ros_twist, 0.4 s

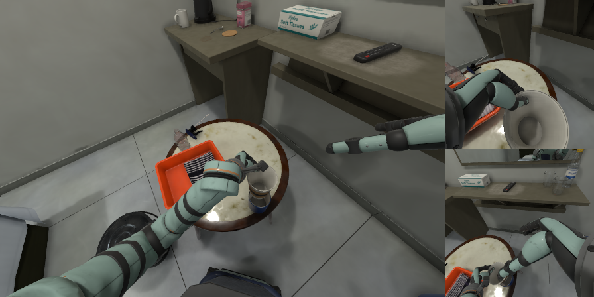R 444 -107 966, 45 53 -71, 57 -79 -22, 81, tips 13 -10 103, 18 89 104, 3 90 105. L 538 9 693, 17 -61 -77, -88 -44 16, 0, tips 12 -33 104, 17 -43 106, 4 -45 105. Camera 296 21 1120, 56 21 -80, 22 -97 -10

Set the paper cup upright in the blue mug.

right_twist: {linear: {x: 0.000, y: 0.000, z: 0.000}, angular: {x: 0.00, y: 0.00, z: 0.00}}
right_gripper: {position: 0.081}
right_thumb: {thumb_x: 0.000, thumb_y: 0.000, thumb_z: 0.000}
right_index: {index_x: 0.000, index_y: 0.000, index_z: 0.000}
right_middle: {middle_x: 0.000, middle_y: 0.000, middle_z: 0.000}
left_twist: {linear: {x: -0.034, y: -0.012, z: -0.083}, angular: {x: -0.04, y: -0.01, z: 0.00}}
left_gripper: {position: 0.000}
left_thumb: {thumb_x: 0.000, thumb_y: 0.000, thumb_z: 0.000}
left_index: {index_x: 0.000, index_y: 0.000, index_z: 0.000}
left_middle: {middle_x: 0.000, middle_y: 0.000, middle_z: 0.000}
